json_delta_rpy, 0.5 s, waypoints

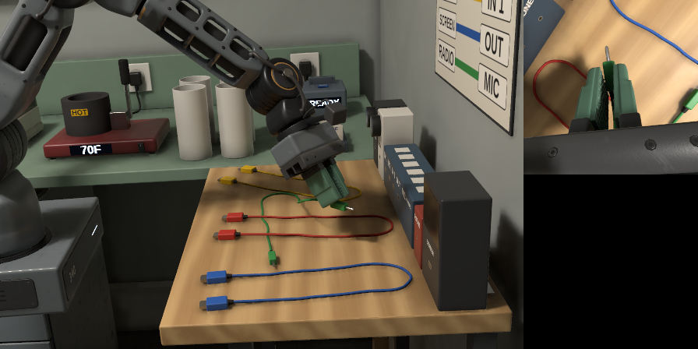R 601 -89 84, 40 -42 -81, -72 -69 0, 10. Camera 486 -998 442, 1 94 -33, 100 -4 -7

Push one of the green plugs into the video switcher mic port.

{"arm": {"position": {"x": 32.8, "y": 23.4, "z": 15.7}, "rotation": {"roll": -0.7, "pitch": -0.5, "yaw": 33.8}, "grip": 0.00}}
